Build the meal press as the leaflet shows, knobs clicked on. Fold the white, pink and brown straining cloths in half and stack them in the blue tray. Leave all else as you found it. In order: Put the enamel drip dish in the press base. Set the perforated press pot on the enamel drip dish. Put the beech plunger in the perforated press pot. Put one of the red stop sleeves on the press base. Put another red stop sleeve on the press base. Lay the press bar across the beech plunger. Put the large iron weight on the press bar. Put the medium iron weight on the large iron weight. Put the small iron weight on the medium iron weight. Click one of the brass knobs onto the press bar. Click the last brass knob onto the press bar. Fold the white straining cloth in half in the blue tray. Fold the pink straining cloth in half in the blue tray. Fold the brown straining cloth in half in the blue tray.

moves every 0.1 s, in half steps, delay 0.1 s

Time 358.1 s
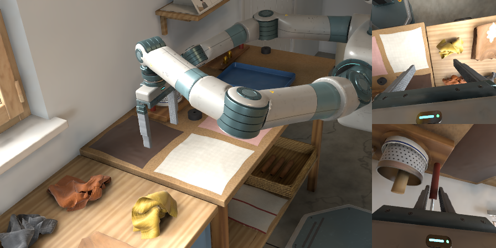C533 R445719653427561530462500407039e565670680 L467696537500600500448500415128e523641474

hold
hold
hold
R518492495
R537486488
R562474478
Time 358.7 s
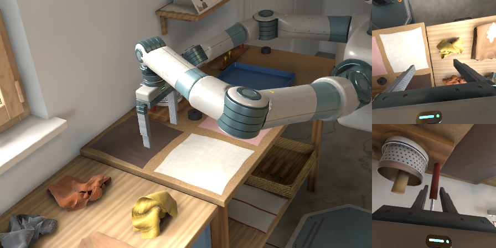C533 R445719653427561530462500407039e565670680 L467696537500600500448500415128e523641474

R582464474498500499503
R603460488498502499500
R618464509
R623472541500504500500
R624480567500506500504
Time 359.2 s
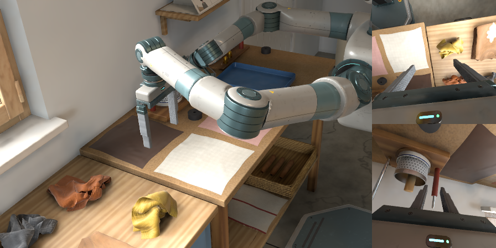C533 R460714650427561530462500408042e570665690 L467696537500600500448500415128e523641474

R621488585
R619490592499508498503e573494602
R616494596499508498500
R613494599499508498500
R610498604501508498500
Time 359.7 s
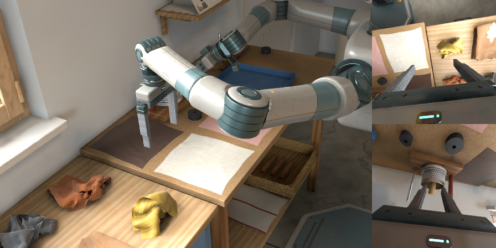C533 R483711664428561532459499409049e583662710 L467696537500600500448500415128e523641474

R606500609501508498500
R601504614500508500500
R596506617500508500500
R590508621500508500500
R586508622501508498500
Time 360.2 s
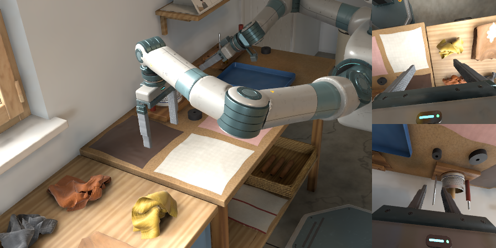C533 R503711685430561536454499411049e603661728 L467696537500600500448500415128e523641474

R583510624501508498500
R581510623500510500500
R581510625500510500500
R583510626500510500500
R583510626500508500500
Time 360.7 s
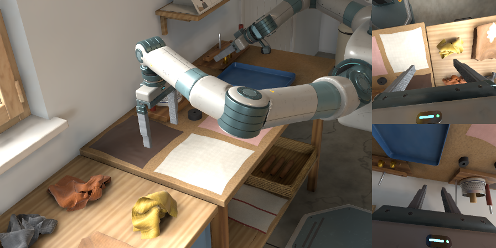C533 R519713709432562540449500414049e626664741 L467696537500600500448500415128e523641474

R583510626500508500500
R583510626500508500500e628508526
R581510625500508500500e625506521
R581510625500508500500
R581508623500508500500
